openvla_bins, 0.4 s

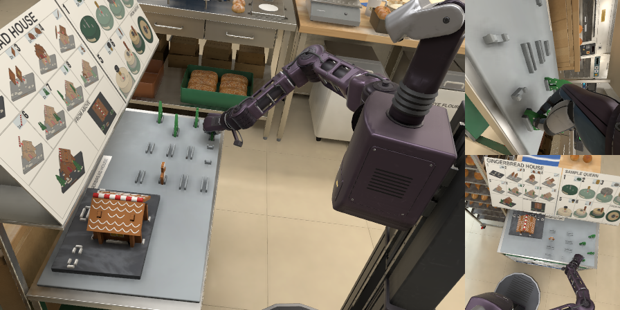R -71 -79 1369, -6 23 97, -99 -12 -3, 0, tips 13 31 104, 14 47 105, 5 37 59, -8 34 53, -17 33 48. Base. Camera 855, 11 -77 -63

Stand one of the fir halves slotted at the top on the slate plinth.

129 119 120 128 128 128 1 128 128 128 128 128 128 128 128 126 128 128 127 128 128 126 128 128 128
